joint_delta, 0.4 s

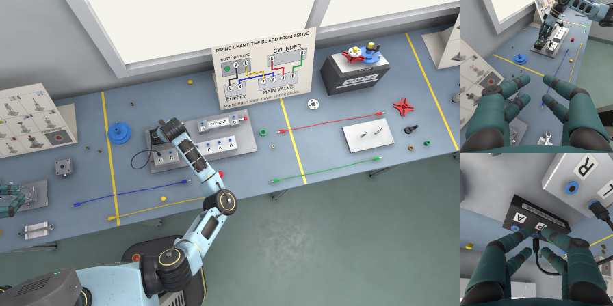R joints 43 40 -34 89 57 -82 -95, 594 -245 90, 36 22 -91, -51 86 1, 14, tips 19 -15 131, 19 15 131, -19 15 131, -19 -15 131. L joints 54 108 -48 130 145 -48 36, 401 234 289, 38 -74 -56, -89 -45 0, 18, tips 19 17 131, 19 -17 131, -19 -17 131, -19 17 131. Torso joints 671. Base. Camera 112 -403 1302, 27 -6 -96, -21 -98 0

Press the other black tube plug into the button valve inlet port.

R500500500500499501500488t500507500i500495500m500493500r500505500 L500500500500500500500499t500500500i500500500m500500500r500500500 B500500500
